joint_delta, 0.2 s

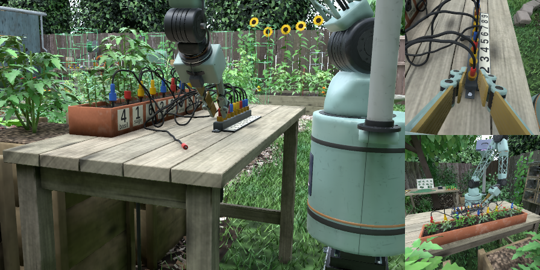R joints -26 34 144 120 -46 -3, 441 -39 71, -2 -71 -71, -100 3 0, 27. Torso joints 33. Camera 20 1204 228, 35 -92 -18, -93 -36 1

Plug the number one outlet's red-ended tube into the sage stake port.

R490489492525490479500
